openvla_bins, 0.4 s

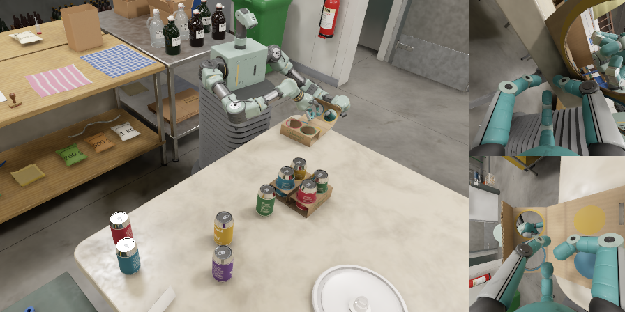R 422 -217 1948, 69 48 55, -71 61 35, 10, tips 0 -1 148, 17 10 108, -16 10 108. L 455 -157 2042, -67 59 -46, -9 -67 -73, 23, tips 0 20 147, 16 -10 147, -17 -9 147. Base. Camera 2012, 5 -78 -63

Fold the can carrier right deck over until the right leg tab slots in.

88 134 72 125 161 165 18 128 128 128 128 128 128 128 128 128 125 129 129 129 124 125 62 128 131 128 131 127 128 124 125 128 128 128 128
